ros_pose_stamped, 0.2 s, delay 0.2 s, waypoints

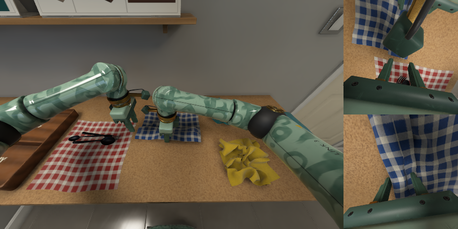R 490 19 834, 4 1 -100, 100 -6 4, 49. L 497 160 894, 0 -8 -100, -100 4 0, 39. Base. Head 0 46. Camera 195 0 1265, 70 0 -72, 0 -100 0
right_pose: {position: {x: 0.4897, y: 0.0195, z: 0.8343}, orientation: {x: 0.729, y: 0.684, z: 0.021, w: 0.010}}
right_gripper: {position: 0.0493}
left_pose: {position: {x: 0.4967, y: 0.1602, z: 0.8943}, orientation: {x: 0.692, y: -0.720, z: 0.028, w: 0.030}}
left_gripper: {position: 0.0390}
base: {forward: 0.0000, left: 0.0000, turn_left: 0.000}
head: {pan: 0.001, tilt: 0.799}

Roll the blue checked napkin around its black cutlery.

right_pose: {position: {x: 0.4917, y: 0.0195, z: 0.8363}, orientation: {x: 0.732, y: 0.681, z: 0.015, w: 0.006}}
right_gripper: {position: 0.0433}
left_pose: {position: {x: 0.4969, y: 0.1606, z: 0.8936}, orientation: {x: 0.693, y: -0.720, z: 0.029, w: 0.031}}
base: {forward: -0.0006, left: -0.0008, turn_left: 0.000}
